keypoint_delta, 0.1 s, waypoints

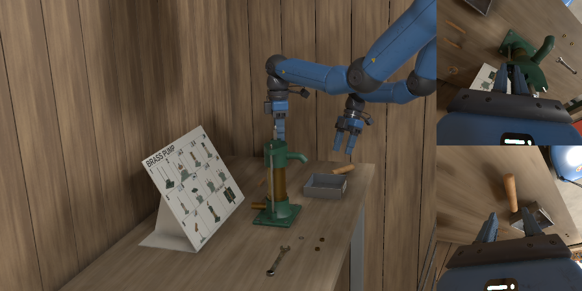R 435 613 1993, -32 92 -21, 56 0 -83, 51. L 168 463 1687, 0 100 0, 2 0 -100, 14. Base. Camera 1497, -2 27 96, 100 6 0

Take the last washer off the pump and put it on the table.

R499500499501502501500501500 L500502499501500506501499497 B500500500
